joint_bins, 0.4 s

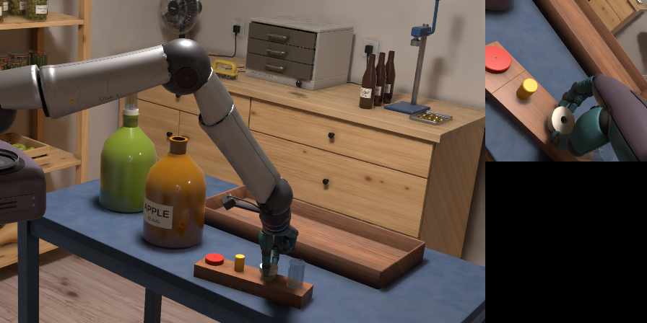R joints 26 76 14 67 45 28 -103, 666 -92 864, 0 -1 -100, 77 64 -1, 35, tips 15 21 125, 24 70 125, 6 71 125, -9 40 59, -21 40 53. Torso joints 842. Camera -356 -1264 1589, 59 75 -30, 80 -60 8

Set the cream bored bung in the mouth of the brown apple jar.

127 118 127 135 127 130 132 53 128 128 128 128 128 128 128 128 128 127 129 127 128 129 127 128
